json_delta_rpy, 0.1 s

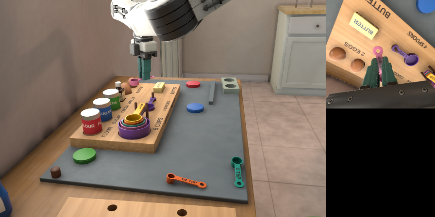R 777 -128 123, 3 3 -100, -72 69 -1, 12. Base. Camera 502 810 436, 20 -89 -41, -98 -20 -4

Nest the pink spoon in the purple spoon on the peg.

{"arm": {"position": {"x": -3.4, "y": 5.6, "z": -1.9}, "rotation": {"roll": -0.3, "pitch": 0.1, "yaw": 4.0}, "grip": 0.10}}
